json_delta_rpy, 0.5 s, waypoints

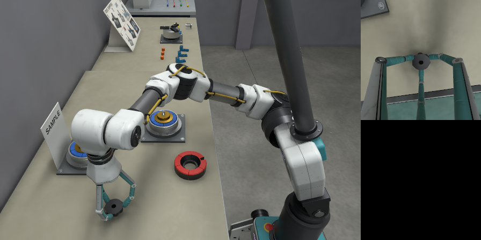R 682 168 27, 0 0 -100, -77 64 0, 44, tips 0 -27 198, 25 16 199, -23 15 199. Base. Camera 484 613 693, 2 -79 -62, -100 -2 0

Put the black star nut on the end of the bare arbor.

{"arm": {"position": {"x": -5.2, "y": -18.0, "z": 59.8}, "rotation": {"roll": 2.1, "pitch": -4.1, "yaw": 2.0}, "grip": 0.17, "thumb": {"thumb_x": 0.0, "thumb_y": 27.4, "thumb_z": -9.2}, "index": {"index_x": -34.9, "index_y": -21.7, "index_z": -14.5}, "middle": {"middle_x": 33.9, "middle_y": -22.2, "middle_z": -15.0}}}
